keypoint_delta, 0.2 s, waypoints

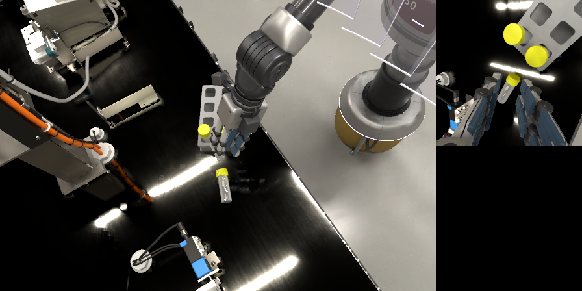R -74 688 287, -36 90 -24, 83 42 36, 31. Camera 807, -12 91 38, 99 13 0

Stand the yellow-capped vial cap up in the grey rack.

R492548496505488469518491455
